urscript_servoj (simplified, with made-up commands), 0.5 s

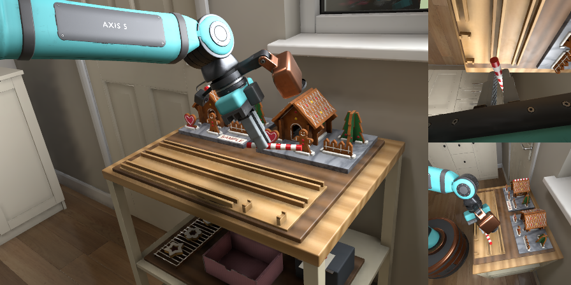R joints -4 -3 109 -24 63 68, 671 -36 144, 24 -35 -91, 82 58 -1, 11. Camera 238 -586 482, 46 78 -42, 83 -55 -13
servoj([-0.0754, -0.0490, 1.8979, -0.4231, 1.1000, 1.1866])
rq_move(229)

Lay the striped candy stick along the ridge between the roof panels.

servoj([-0.0889, 0.0185, 1.7177, -0.2911, 1.0694, 0.7441])
rq_move(234)
